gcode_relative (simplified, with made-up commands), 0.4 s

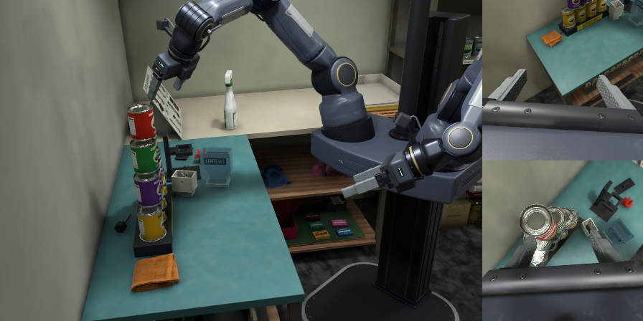R 557 -379 408, 10 -56 -82, -99 -17 0, 83. L 457 152 283, 44 -74 -51, -90 -37 -24, 110. Base. Camera 1189 619 766, -60 -67 -44, -73 68 -4

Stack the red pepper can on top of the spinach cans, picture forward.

T1 G91 G1 X-30.2 Y46.6 Z-6.5 A-5.4 B-1.4 C13.7 S82.8
T2 G91 G1 X0.0 Y0.3 Z-0.1
